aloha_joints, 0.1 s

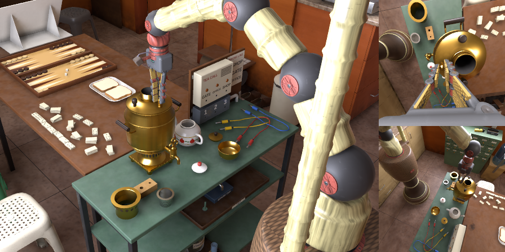R joints -6 40 13 66 0 61 91, 765 78 337, 1 -1 -100, 100 9 1, 13. Torso joints 327. Camera -384 671 1125, 69 -43 -58, -52 -85 2
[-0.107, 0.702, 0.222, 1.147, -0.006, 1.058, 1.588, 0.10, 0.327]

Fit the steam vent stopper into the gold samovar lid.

[-0.107, 0.707, 0.226, 1.147, -0.007, 1.049, 1.589, 0.05, 0.327]
